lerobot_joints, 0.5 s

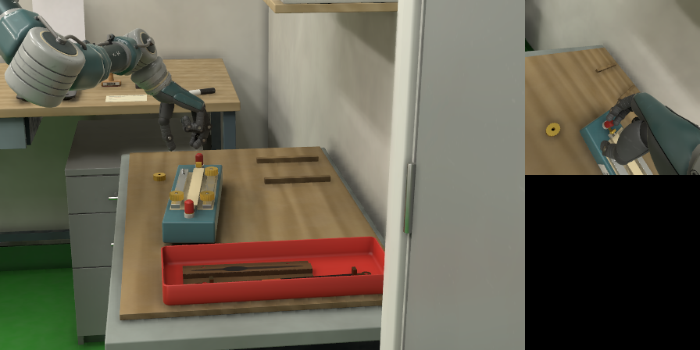R joints 47 53 -78 124 26 -64 57, 441 -84 113, -1 -1 -100, 93 36 -1, 34, tips 14 22 124, 24 71 125, 6 72 125, -10 40 66, -21 39 60. Torso joints 792. Base. Camera 415 -1785 623, 10 94 -32, 99 -11 0
{"j1.pos": 46.9, "j2.pos": 52.7, "j3.pos": -77.7, "j4.pos": 124.5, "j5.pos": 25.8, "j6.pos": -63.8, "j7.pos": 57.0, "grip.pos": 35, "thumb_x.pos": 14.4, "thumb_y.pos": 22.4, "thumb_z.pos": 124.0, "index_x.pos": 23.9, "index_y.pos": 71.3, "index_z.pos": 125.5, "middle_x.pos": 6.2, "middle_y.pos": 71.5, "middle_z.pos": 125.2, "ring_x.pos": -10.1, "ring_y.pos": 40.1, "ring_z.pos": 65.6, "little_x.pos": -21.2, "little_y.pos": 39.4, "little_z.pos": 59.5, "t1.pos": 792.3, "forward.pos": 0.0, "left.pos": 0.0, "turn_left.pos": 0.0}

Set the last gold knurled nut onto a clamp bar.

{"j1.pos": 59.7, "j2.pos": 50.1, "j3.pos": -94.8, "j4.pos": 113.9, "j5.pos": 63.5, "j6.pos": -36.6, "j7.pos": -6.2, "grip.pos": 35, "thumb_x.pos": 14.3, "thumb_y.pos": 22.0, "thumb_z.pos": 124.0, "index_x.pos": 23.6, "index_y.pos": 71.9, "index_z.pos": 125.4, "middle_x.pos": 6.1, "middle_y.pos": 72.2, "middle_z.pos": 125.1, "ring_x.pos": -10.4, "ring_y.pos": 40.1, "ring_z.pos": 65.5, "little_x.pos": -20.9, "little_y.pos": 39.5, "little_z.pos": 59.6, "t1.pos": 791.6, "forward.pos": 0.0, "left.pos": 0.1, "turn_left.pos": 0.0}
